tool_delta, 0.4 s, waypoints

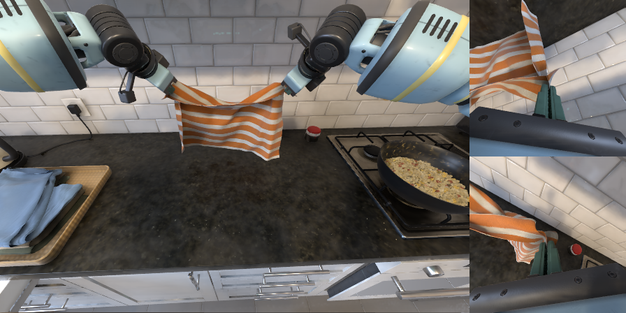R 166 193 518, -7 70 71, 72 -46 52, 3. L -197 192 521, 8 69 72, -80 -39 46, 2. Base. Head 0 42. Camera 1412, 0 67 74, 100 0 0

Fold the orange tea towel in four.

R500500500500500500497 L500500500500500500498
